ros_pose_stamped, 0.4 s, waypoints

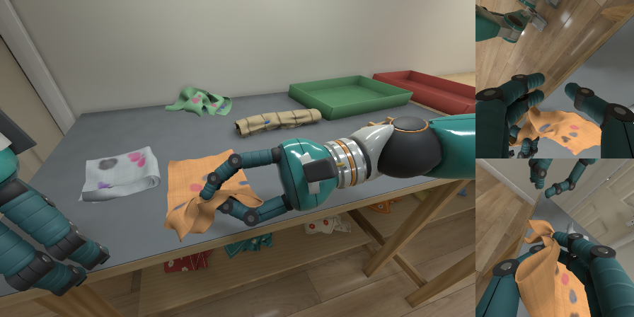R 365 -40 78, 16 95 -26, 71 7 70, 0, tips 0 -6 146, 12 5 147, -12 4 148. L 326 105 83, -10 -26 -96, 80 55 -23, 24, tips 0 21 146, 12 -20 147, -12 -20 146. Base. Head -15 38. Camera 191 -22 274, 76 -21 -62, -26 -97 0
right_pose: {position: {x: 0.3654, y: -0.0402, z: 0.0784}, orientation: {x: -0.353, y: -0.710, z: -0.583, w: 0.175}}
right_gripper: {position: 0.0000}
right_thumb: {thumb_x: 0.0000, thumb_y: -0.0058, thumb_z: 0.1464}
right_index: {index_x: 0.0115, index_y: 0.0053, index_z: 0.1472}
right_middle: {middle_x: -0.0115, middle_y: 0.0039, middle_z: 0.1477}
left_pose: {position: {x: 0.3259, y: 0.1054, z: 0.0831}, orientation: {x: 0.452, y: 0.881, z: -0.140, w: 0.018}}
left_gripper: {position: 0.0237}
left_thumb: {thumb_x: 0.0000, thumb_y: 0.0209, thumb_z: 0.1457}
left_index: {index_x: 0.0115, index_y: -0.0198, index_z: 0.1465}
left_middle: {middle_x: -0.0115, middle_y: -0.0202, middle_z: 0.1463}
base: {forward: 0.0000, left: 0.0000, turn_left: 0.000}
head: {pan: -0.264, tilt: 0.663}

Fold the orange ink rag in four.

right_pose: {position: {x: 0.3833, y: -0.0398, z: 0.0901}, orientation: {x: -0.424, y: -0.690, z: -0.531, w: 0.251}}
right_gripper: {position: 0.0004}
right_thumb: {thumb_x: 0.0000, thumb_y: 0.0167, thumb_z: 0.1333}
right_index: {index_x: 0.0115, index_y: -0.0131, index_z: 0.1378}
right_middle: {middle_x: -0.0115, middle_y: -0.0154, middle_z: 0.1380}
left_pose: {position: {x: 0.3259, y: 0.1053, z: 0.0831}, orientation: {x: 0.452, y: 0.881, z: -0.141, w: 0.018}}
left_gripper: {position: 0.0243}
left_thumb: {thumb_x: 0.0000, thumb_y: 0.0214, thumb_z: 0.1457}
left_index: {index_x: 0.0115, index_y: -0.0205, index_z: 0.1467}
left_middle: {middle_x: -0.0115, middle_y: -0.0203, middle_z: 0.1463}
